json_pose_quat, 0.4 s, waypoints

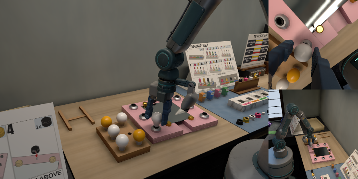R 408 156 78, -1 1 -100, -84 -55 0, 54. Base. Camera -196 572 514, 83 -40 -39, -42 -91 4
{"arm": {"position": [0.408, 0.156, 0.078], "rotation": [0.003, -0.880, 0.476, 0.005], "gripper": 0.054}, "base": [0.000, 0.000, 0.000]}

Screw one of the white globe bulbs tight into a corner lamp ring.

{"arm": {"position": [0.415, 0.154, 0.078], "rotation": [0.000, -0.942, 0.336, 0.000], "gripper": 0.034}}
